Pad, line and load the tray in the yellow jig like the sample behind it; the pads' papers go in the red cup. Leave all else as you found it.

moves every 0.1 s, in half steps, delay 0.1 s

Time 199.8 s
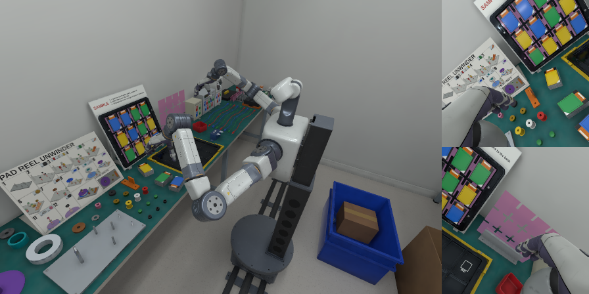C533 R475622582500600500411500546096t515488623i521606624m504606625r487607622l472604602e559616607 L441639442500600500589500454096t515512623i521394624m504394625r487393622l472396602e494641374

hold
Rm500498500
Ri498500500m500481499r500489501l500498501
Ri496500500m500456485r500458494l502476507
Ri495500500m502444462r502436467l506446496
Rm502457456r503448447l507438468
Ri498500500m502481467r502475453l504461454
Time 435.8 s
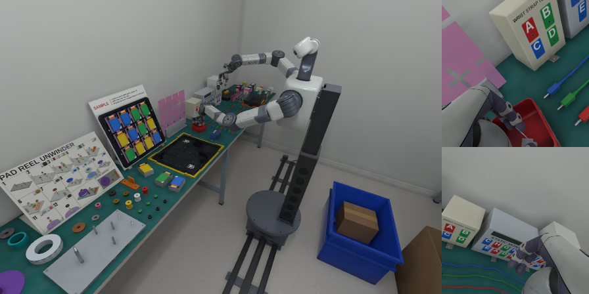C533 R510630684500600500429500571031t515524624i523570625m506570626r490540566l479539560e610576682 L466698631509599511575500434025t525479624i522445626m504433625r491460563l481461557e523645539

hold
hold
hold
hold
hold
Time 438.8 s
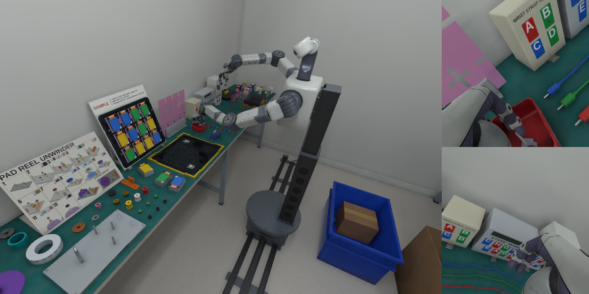C533 R510630684500600500429500571031t515524624i523570625m506570626r490540566l479539560e610576682 L466698631509599511575500434023t525482624i520455622m504433625r491460563l481461557e523645539

Li501495501
Li501495501
Li502495501
Li502496500
Li501498499
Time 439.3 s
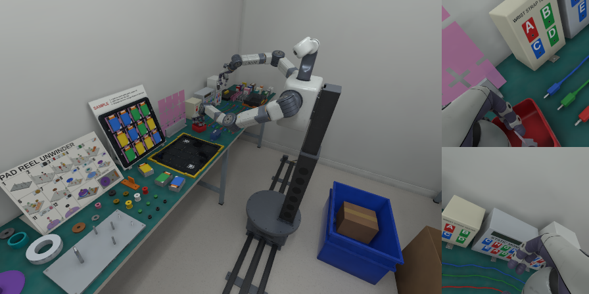C533 R510630684500600500429500571031t515524624i523570625m506570626r490540566l479539560e610576682 L466698631509599511575500434026t525483624i521452622m504433625r491460563l481461557e523645539

Li499503498
Li498509495
Li498510494
Li499510494
Li500508495
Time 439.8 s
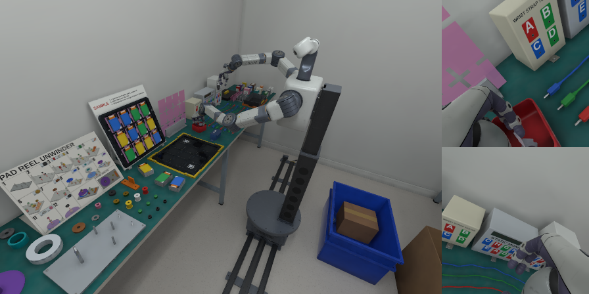C533 R510630684500600500429500571031t515524624i523570625m506570626r490540566l479539560e610576682 L466698631509599511575500434022t525483624i520459616m504433625r491460563l481461557e523645539

Li500504499
Li500498502
Li500492505
Li501490506
Li502490506
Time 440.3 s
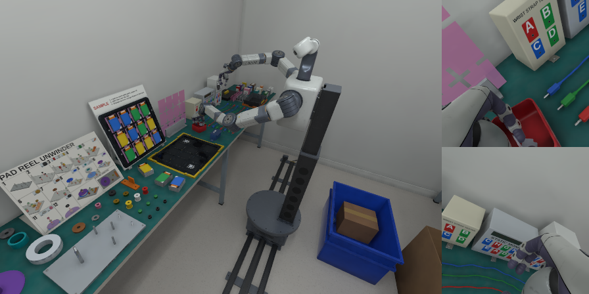C533 R510630684500600500429500571031t515524624i523570625m506570626r490540566l479539560e610576682 L466698631509599511575500434021t525483624i520461616m504433625r491460563l481461557e523645539

Li502490505
Li502495502
Li500502498
Li498508496
Li498510494
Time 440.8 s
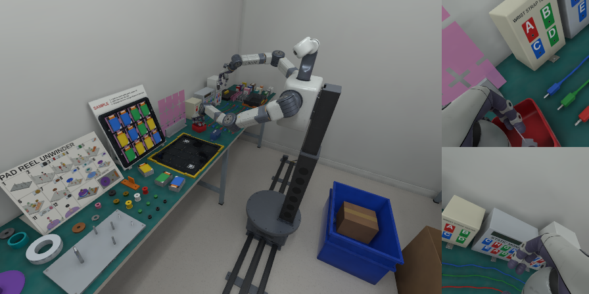C533 R510630684500600500429500571031t515524624i523570625m506570626r490540566l479539560e610576682 L466698631509599511575500434026t525483624i522451621m504433625r491460563l481461557e523645539

Li498510494
Li500510494
Li499506497
Li500499501
Li500491506
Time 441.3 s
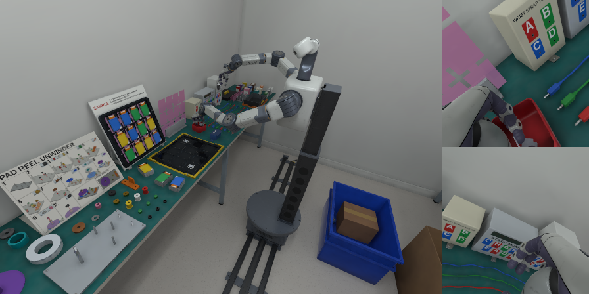C533 R510630684500600500429500571031t515524624i523570625m506570626r490540566l479539560e610576682 L466698631509599511575500434019t525483624i520464613m504433625r491460563l481461557e523645539

Li500490506
Li501490506
Li502491504
Li502494502
Li501500499
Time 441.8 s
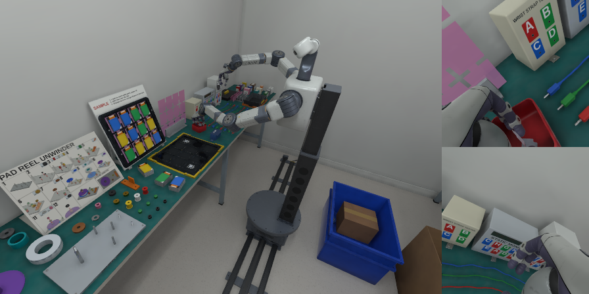C533 R510630684500600500429500571031t515524624i523570625m506570626r490540566l479539560e610576682 L466698631509599511575500434025t525483624i521452621m504433625r491460563l481461557e523645539

Li500507496
Li498510494
Li498510494
Li499508495
Li500506498
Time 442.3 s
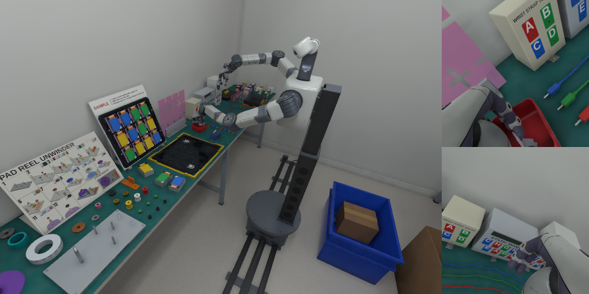C533 R510630684500600500429500571031t515524624i523570625m506570626r490540566l479539560e610576682 L466698631509599511575500434021t525483624i520460615m504433625r491460563l481461557e523645539

Li500501501
Li500496503
Li501490506
Li502490506
Li502490505
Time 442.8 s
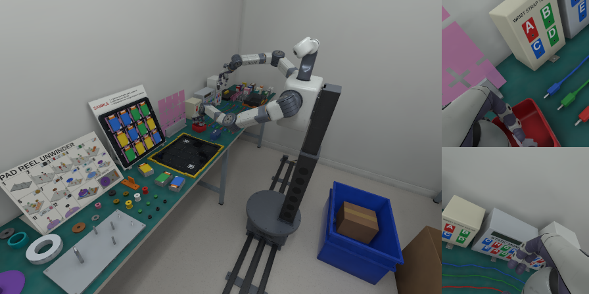C533 R510630684500600500429500571031t515524624i523570625m506570626r490540566l479539560e610576682 L466698631509599511575500434023t525483624i520457618m504433625r491460563l481461557e523645539

hold
Li500499499
Li499504497
Li498509495
Li498510494
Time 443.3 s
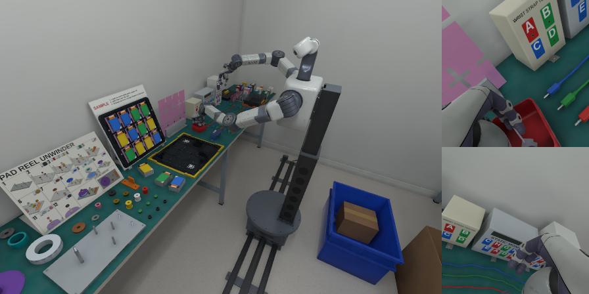C533 R510630684500600500429500571031t515524624i523570625m506570626r490540566l479539560e610576682 L466698631509599511575500434026t525483624i521451620m504433625r491460563l481461557e523645539

Li499509495
Li500507496
Li500502500
Li500496503
Li502490506
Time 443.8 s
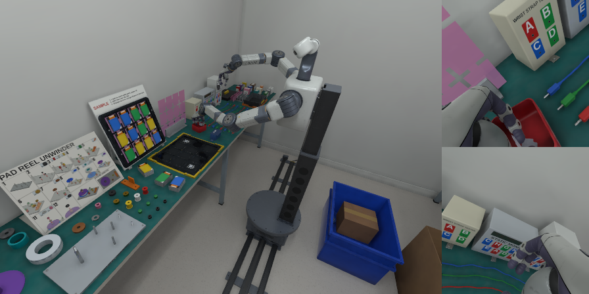C533 R510630684500600500429500571031t515524624i523570625m506570626r490540566l479539560e610576682 L466698631509599511575500434020t525483624i520463614m504433625r491460563l481461557e523645539

Li501490506
Li501490505
Li499493503
Li499498500
Li499505497
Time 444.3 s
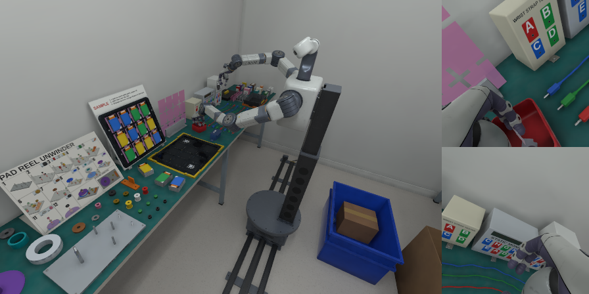C533 R510630684500600500429500571031t515524624i523570625m506570626r490540566l479539560e610576682 L466698631509599511575500434026t525483624i521450621m504433625r491460563l481461557e523645539

Li500510494
Li500510494
Li500509494
Li499507497
Li500502500
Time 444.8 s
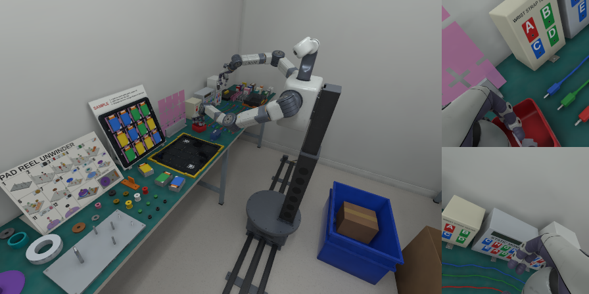C533 R510630684500600500429500571031t515524624i523570625m506570626r490540566l479539560e610576682 L466698631509599511575500434021t525483624i520461615m504433625r491460563l481461557e523645539

Li500498503
Li501490506
Li500490506
Li501491504
Li502493502
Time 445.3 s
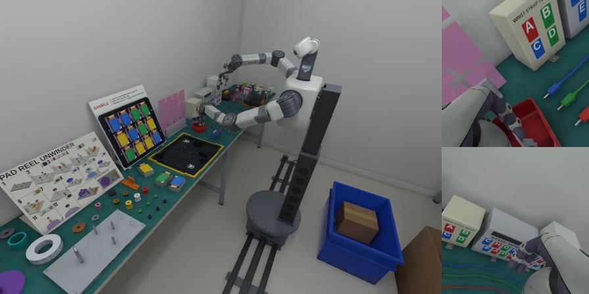C533 R510630684500600500429500571031t515524624i523570625m506570626r490540566l479539560e610576682 L466698631509599511575500434024t525483624i520456619m504433625r491460563l481461557e523645539

Li501498500
Li501503497
Li499510494
Li498510494
Li498507497
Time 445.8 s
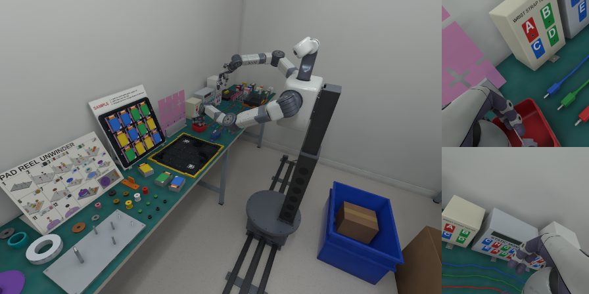C533 R510630684500600500429500571031t515524624i523570625m506570626r490540566l479539560e610576682 L466698631509599511575500434024t525483624i522455618m504433625r491460563l481461557e523645539

Li499505499
Li500502500
Li500498502
Li500491505
Lt494486500i499490506m500505500
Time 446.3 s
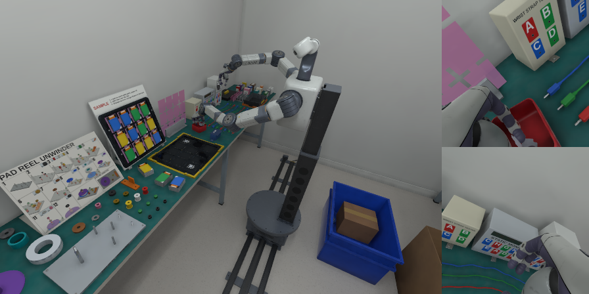C533 R510630684500600500429500571031t515524624i523570625m506570626r490540566l479539560e610576682 L466698631509599511575500434021t525483624i520461616m504433625r491460563l481461557e523645539

Lt495486500i501490505
Lt496487500i502493502
Lt499491500i501498500
Li501504497
Lt500498500i499510494
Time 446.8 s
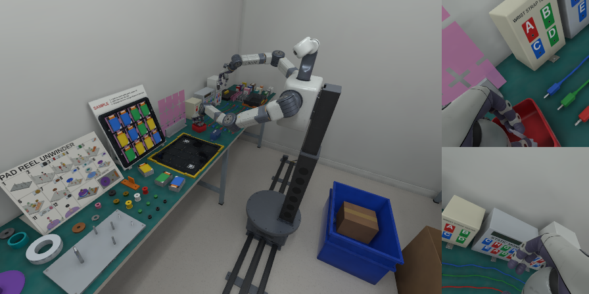C533 R510630684500600500429500571031t515524624i523570625m506570626r490540566l479539560e610576682 L466698631509599511575500434009t519468625i521449621m504437625r491460563l481461557e523645539

Lt501501500i499510494
Lt501502500i499509495
Lt502502499i499506497
Lt502500499i500505499
Lt502497498i500503500
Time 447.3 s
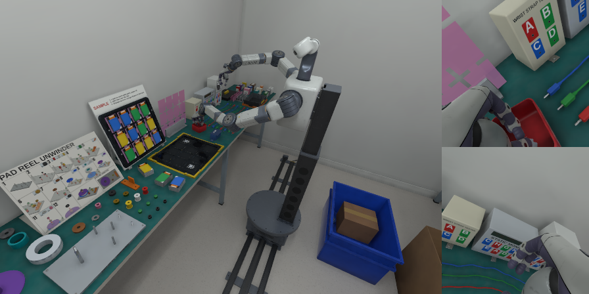C533 R510630684500600500429500571031t515524624i523570625m506570626r490540566l479539560e610576682 L466698631509599511575500434006t520470625i520460615m504437625r491460563l481461557e523645539

Lt501494498i500499502
Lt500491498i500494504
Lt505504499i499496503
Lt505517500i499489505
Lt505521501i498489505
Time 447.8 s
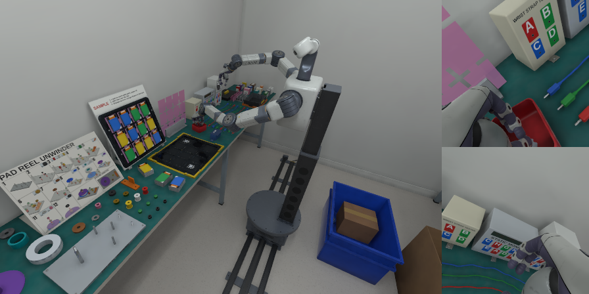C533 R510630684500600500429500571031t515524624i523570625m506570626r490540566l479539560e610576682 L466698631509599511575500434006t522468624i520456619m504437625r491460563l481461557e523645539

Lt499515500i498489504
Lt497501500i499493503
Lt494493500
Lt496492500
Lt499496500
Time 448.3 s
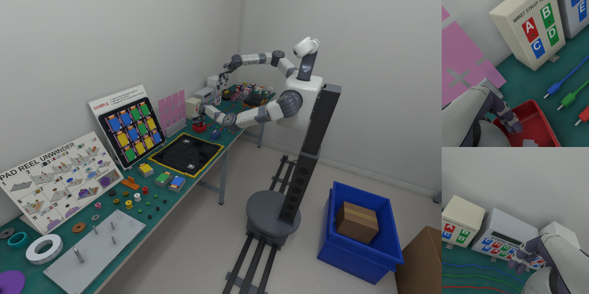C533 R510630684500600500429500571031t515524624i523570625m506570626r490540566l479539560e610576682 L466698631509599511575500434029t523484624i517443625m504437625r491460563l481461557e523645539

hold
hold
L500486500
L503474500
L508468499
L518474496
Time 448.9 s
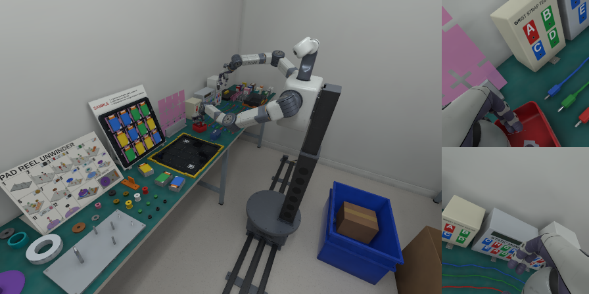C533 R510630684500600500429500571031t515524624i523570625m506570626r490540566l479539560e610576682 L466696631509599511575500434025t522480624i518443625m504437625r491460563l481461557e522644538

L525482494
L528488493
L519494494
hold
hold
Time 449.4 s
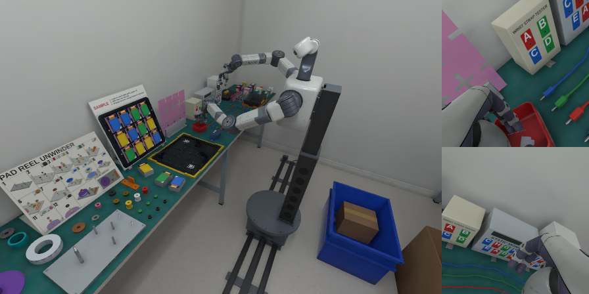C533 R510630684500600500429500571031t515524624i523570625m506570626r490540566l479539560e610576682 L472692630509599511575500434025t522480624i518443625m504437625r491460563l481461557e522647534

hold
hold
Lt505495500i502495500m500493500
Lt510495500
Lt509496500i502495500m500493500
Lt508499500i501493501m500492501
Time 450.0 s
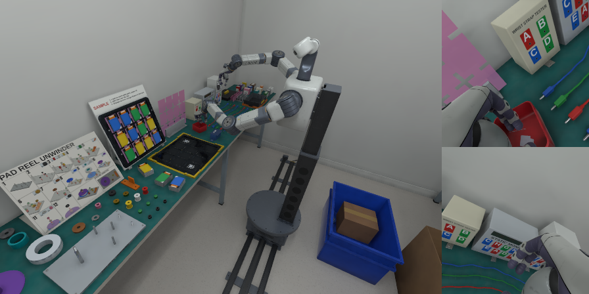C533 R510630684500600500429500571031t515524624i523570625m506570626r490540566l479539560e610576682 L472692630509599511575500434026t526477624i519440625m504433625r491460563l481461557e522647534

Lt507500499i501493500m500492500
Lt507500499i501493500m500492500
Lt506500499i501492500m500492500
Lt506500499i500491501m500491500
Lt506500499i500490501m500491500
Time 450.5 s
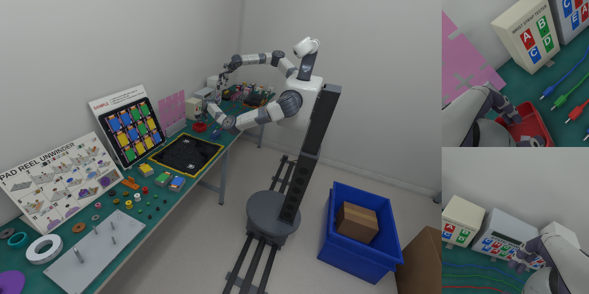C533 R510630684500600500429500571031t515524624i523570625m506570626r490540566l479539560e610576682 L472692630509599511575500434037t539476623i521428625m504420626r491460563l481461557e522647534

Lt506500499i500491500
Lt506500499i500492500
Lt506500498i500494499
Lt506500498m500499500
Lt506500498
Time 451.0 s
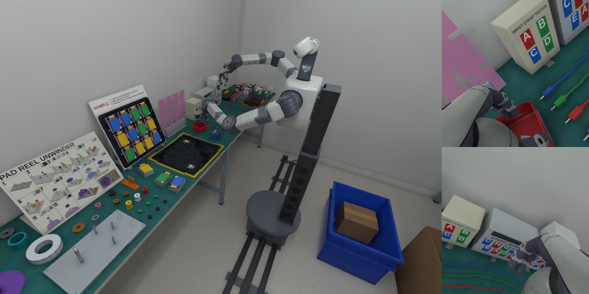C533 R510630684500600500429500571031t515524624i523570625m506570626r490540566l479539560e610576682 L472692630509599511575500434046t548476622i521416626m504413625r491460563l481461557e522647534

Lt506500498
Lt506499498
Lt506499498
Lt506499498
Lt506499498
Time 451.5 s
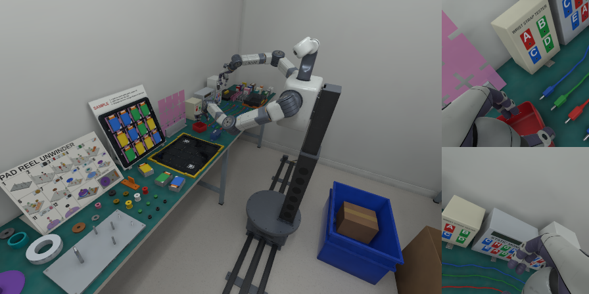C533 R510630684500600500429500571031t515524624i523570625m506570626r490540566l479539560e610576682 L472692630509599511575500434047t557475618i521415625m504412625r491460563l481461557e522647534

Lt506499497
Lt506499497
Lt506499497
Lt506499497
Lt506499497
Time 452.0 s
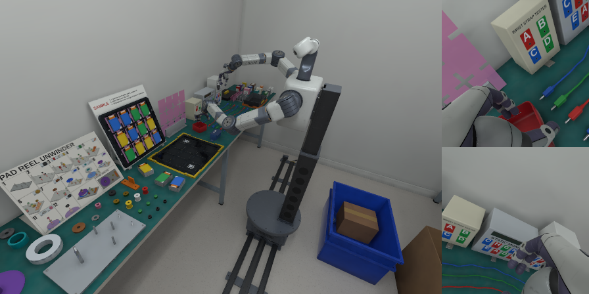C533 R510630684500600500429500571031t515524624i523570625m506570626r490540566l479539560e610576682 L472692630509599511575500434045t566474614i521415625m504412625r491460563l481461557e522647534

Lt505499497
Lt505499497
Lt505499496
Lt505499496
Lt505499496
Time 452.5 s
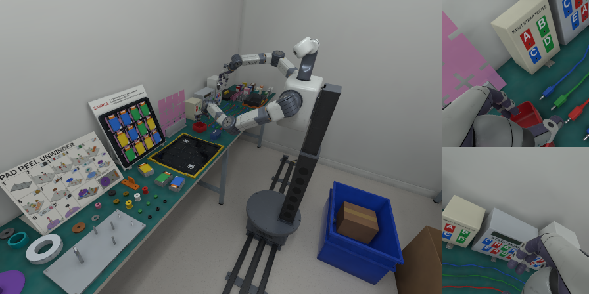C533 R510630684500600500429500571031t515524624i523570625m506570626r490540566l479539560e610576682 L472692630509599511575500434044t575472609i521415625m504412625r491460563l481461557e522647534

Lt494515504i500496500m500506500
Lt489522507
Li500496500
Lt489511506i501496500
Lt492504504i501496500m500501500
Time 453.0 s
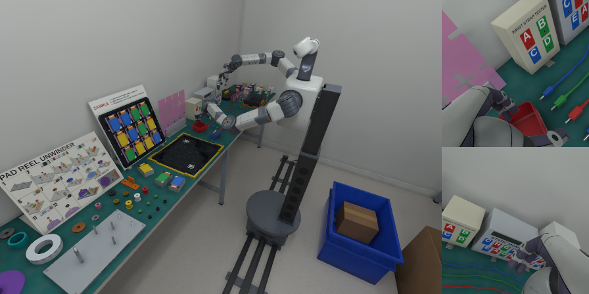C533 R510630684500600500429500571031t515524624i523570625m506570626r490540566l479539560e610576682 L472692630509599511575500434061t568490613i521411625m504417626r491460563l481461557e522647534

Lt494502502i501496500
Li500499500
Li500502500
Li499505500
Li498507500
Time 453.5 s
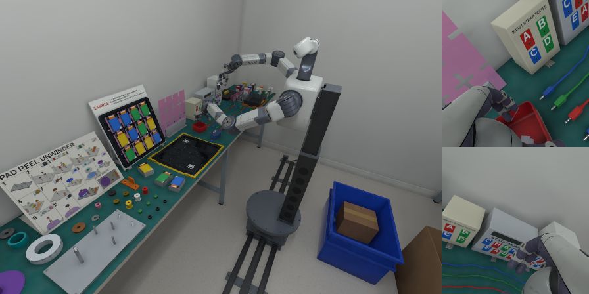C533 R510630684500600500429500571031t515524624i523570625m506570626r490540566l479539560e610576682 L472692630509599511575500434066t560494616i522408625m504418626r491460563l481461557e522647534

Li498506500
hold
Li500499500
Li502494500
Li503489499
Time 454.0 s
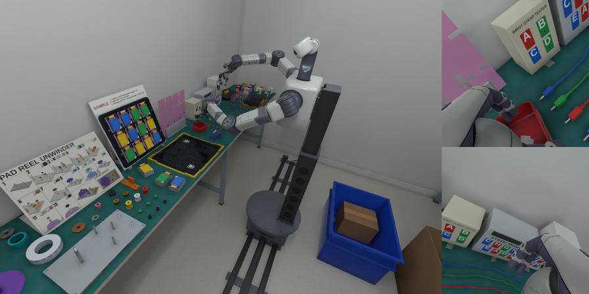C533 R510630684500600500429500571031t515524624i523570625m506570626r490540566l479539560e610576682 L472692630509599511575500434063t560494616i520415625m504418626r491460563l481461557e522647534

Li504488499
Li503490499
Li501497500
Li498506501
hold
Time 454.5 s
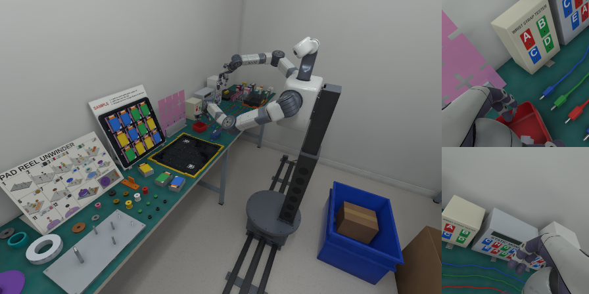C533 R510630684500600500429500571031t515524624i523570625m506570626r490540566l479539560e610576682 L472692630509599511575500434069t560494616i524402625m504418626r491460563l481461557e522647534

hold
hold
Lm500501500
Lm500501499
L503506502
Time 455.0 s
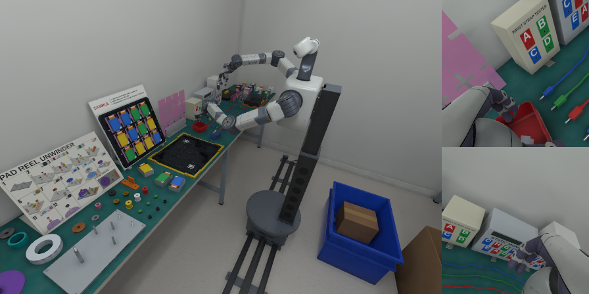C533 R510630684500600500429500571031t515524624i523570625m506570626r490540566l479539560e610576682 L472692630509599511575500434066t560495616i522408626m504418625r491460563l481461557e522647534

L509518504m500500499
L514532505m500498500
L510538503m500498501
L506540502m500497502
L502540501
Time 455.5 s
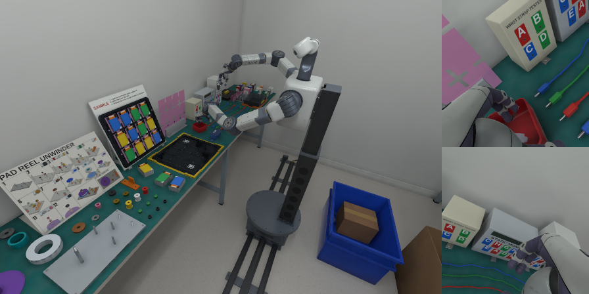C533 R510630684500600500429500571031t515524624i523570625m506570626r490540566l479539560e610576682 L473697631509599511575500434066t560495616i522408626m504418625r491460563l481461557e524649535

L500534500
L500520500m501501500
Lm501503499
L500500500m501505498
hold
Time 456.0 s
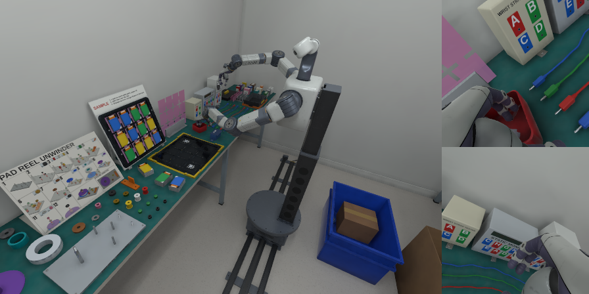C533 R510630684500600500429500571031t515524624i523570625m506570626r490540566l479539560e610576682 L474703631509599511575500434066t560495616i522408626m504418626r491460563l481461557e525650536

Lm500503498
Lm499499500
Lm499498501
L500500500m500497501
L500504500m500498501
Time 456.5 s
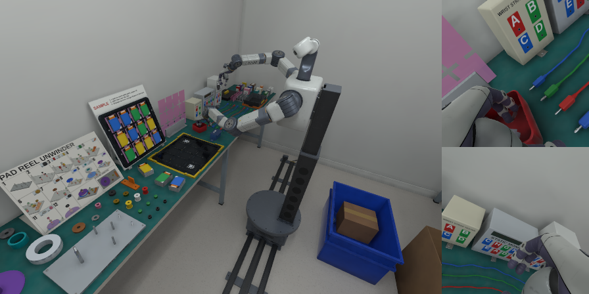C533 R510630684500600500429500571031t515524624i523570625m506570626r490540566l479539560e610576682 L474703631509599511575500434065t560495616i522409626m504420624r491460563l481461557e525650536

L500508500m500498501
L501512498m500497501
L501512498
L501512498
L500512500m500500499
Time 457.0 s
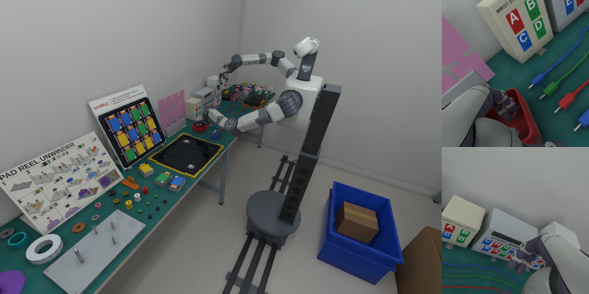C533 R510630684500600500429500571031t515524624i523570625m506570626r490540566l479539560e610576682 L474705630509599511575500434067t560495616i522408626m504417626r491460563l481461557e526651536

Lm501501499
Lm501503499
Lm501503499
Lm500503500
hold
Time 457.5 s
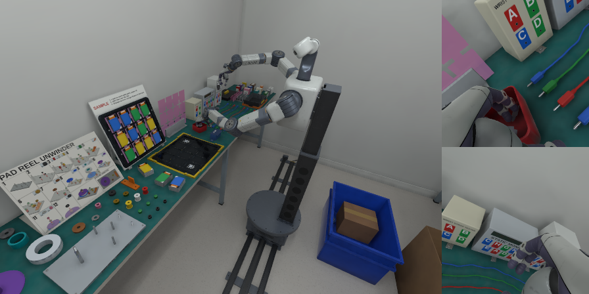C533 R510630684500600500429500571031t515524624i523570625m506570626r490540566l479539560e610576682 L474706630509599511575500434065t560495616i522408626m505420624r491460563l481461557e526651536

Lm499500501
Lm499498501
L500502500
L500504500m500498500
L500506500m501498500
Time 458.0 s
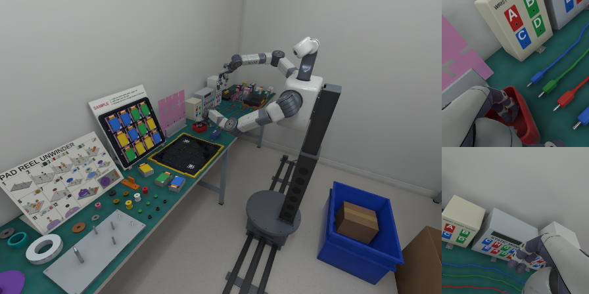C533 R510630684500600500429500571031t515524624i523570625m506570626r490540566l479539560e610576682 L474706630509599511575500434065t560495616i522409626m504419626r491460563l481461557e526651536

L500508500m501497499
Lm501497499
L500506500m501498500
L500506500m500499501
L500500500m500500502
